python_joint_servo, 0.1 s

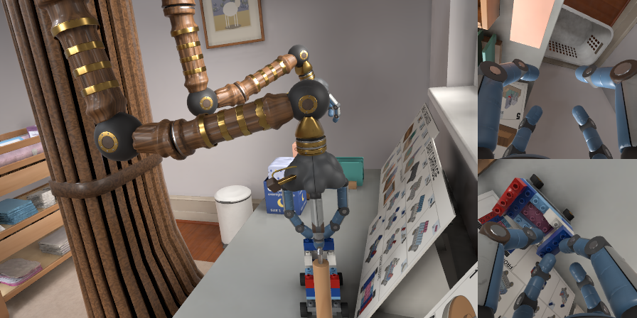R joints 8 6 -19 97 2 -101 -92, 604 -157 136, 0 0 -100, -23 97 0, 65, tips 0 -42 179, 17 0 179, 0 43 178, -17 0 179. L joints 90 -2 -46 114 0 -91 -68, 498 603 219, 25 24 -94, -90 42 -13, 80, tips 0 50 179, 50 0 179, 0 -50 179, -50 0 179. Torso joints 574. Camera 752 -835 526, -40 87 -29, 92 38 -13
right.servo_j([0.142, 0.105, -0.336, 1.693, 0.034, -1.761, -1.607])
right.gripper.move(0.065)
right.move_thumb(0.000, -0.042, 0.179)
right.move_index(0.017, 0.000, 0.179)
right.move_middle(0.000, 0.043, 0.178)
right.move_ring(-0.017, 0.000, 0.179)
left.servo_j([1.569, -0.033, -0.798, 1.982, -0.002, -1.586, -1.191])
left.gripper.move(0.080)
left.move_thumb(0.000, 0.050, 0.179)
left.move_index(0.050, 0.000, 0.179)
left.move_middle(0.000, -0.050, 0.179)
left.move_ring(-0.050, 0.000, 0.179)
torso.move(0.574)

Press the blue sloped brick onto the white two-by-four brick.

right.servo_j([0.143, 0.103, -0.335, 1.655, 0.034, -1.722, -1.610])
right.move_index(0.018, 0.000, 0.179)
right.move_ring(-0.018, 0.000, 0.179)
left.servo_j([1.568, -0.031, -0.800, 1.980, -0.002, -1.585, -1.188])
left.move_middle(0.000, -0.049, 0.179)
left.move_ring(-0.049, 0.000, 0.179)
